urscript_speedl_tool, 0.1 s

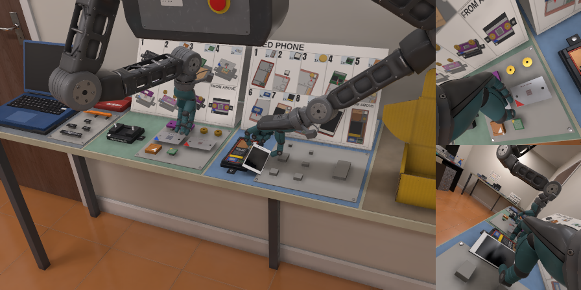R 73 703 1069, -35 93 12, -88 -37 31, 40, tips 15 9 116, 15 85 117, 6 44 74, -10 40 66. L -157 689 1184, -25 77 -59, -6 -62 -79, 15, tips 15 -32 124, 21 -62 126, 4 -62 125, -12 -63 122. Camera 743, -4 54 84, 100 7 0

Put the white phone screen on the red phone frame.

speedl(in_tool([0.015, 0.002, 0.029, 0.07, -0.03, -0.06]), a=5) # right
rq_move(148) # right
set_thumb([0.000, 0.000, 0.000]) # right
set_index([0.000, 0.000, 0.000]) # right
set_middle([0.000, 0.000, 0.000]) # right
set_ring([0.000, 0.000, 0.000]) # right
speedl(in_tool([0.000, 0.000, 0.000, 0.00, 0.00, 0.00]), a=5) # left
rq_move(215) # left
set_thumb([0.000, 0.000, 0.000]) # left
set_index([0.000, 0.000, 0.000]) # left
set_middle([0.000, 0.000, 0.000]) # left
set_ring([0.000, 0.000, 0.000]) # left
